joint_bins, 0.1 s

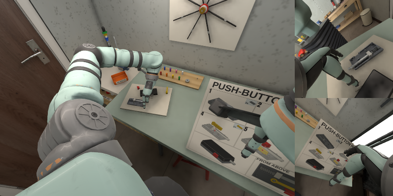R joints 125 36 -78 128 -133 112 -97, 342 31 294, 0 0 -100, 100 0 0, 81, tips 13 -10 103, 18 89 104, 3 90 105. L joints 51 83 -67 86 152 -114 -94, 351 449 43, -7 10 -99, 80 60 0, 60, tips 13 10 103, 13 -89 104, 5 -36 62. Torso joints 225. Camera 121 66 565, 35 56 -75, 77 -63 -11

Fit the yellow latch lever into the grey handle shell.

128 128 128 128 128 128 128 255 128 128 128 128 128 128 128 128 128 128 128 128 127 129 128 129 176 128 123 128 128 131 128 128 128 128 128
